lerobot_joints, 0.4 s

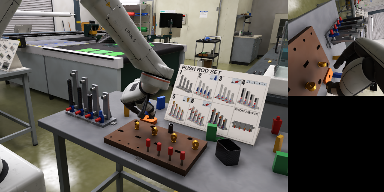R joints 28 26 114 -91 -65 14, 639 -91 97, 64 1 -77, 0 100 1, 26, tips 22 33 176, 22 100 178, 9 62 105, -14 57 93, -30 55 85. Torso joints 575. Base. Camera -53 -539 462, 79 51 -33, 55 -83 2
{"j1.pos": 27.9, "j2.pos": 26.4, "j3.pos": 113.6, "j4.pos": -91.0, "j5.pos": -64.6, "j6.pos": 13.7, "grip.pos": 19, "thumb_x.pos": 21.6, "thumb_y.pos": 33.4, "thumb_z.pos": 176.4, "index_x.pos": 21.7, "index_y.pos": 99.8, "index_z.pos": 178.2, "middle_x.pos": 9.1, "middle_y.pos": 61.8, "middle_z.pos": 105.3, "ring_x.pos": -14.0, "ring_y.pos": 57.5, "ring_z.pos": 93.5, "little_x.pos": -30.1, "little_y.pos": 55.5, "little_z.pos": 84.6, "t1.pos": 574.5, "forward.pos": 0.0, "left.pos": 0.0, "turn_left.pos": 0.0}

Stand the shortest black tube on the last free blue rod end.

{"j1.pos": 31.2, "j2.pos": 37.4, "j3.pos": 96.8, "j4.pos": -95.0, "j5.pos": -68.9, "j6.pos": 20.5, "grip.pos": 19, "thumb_x.pos": 21.3, "thumb_y.pos": 32.6, "thumb_z.pos": 176.4, "index_x.pos": 21.3, "index_y.pos": 99.5, "index_z.pos": 177.5, "middle_x.pos": 9.0, "middle_y.pos": 62.1, "middle_z.pos": 105.5, "ring_x.pos": -14.0, "ring_y.pos": 57.5, "ring_z.pos": 93.2, "little_x.pos": -29.8, "little_y.pos": 55.5, "little_z.pos": 84.7, "t1.pos": 574.6, "forward.pos": -0.1, "left.pos": -0.2, "turn_left.pos": 0.0}
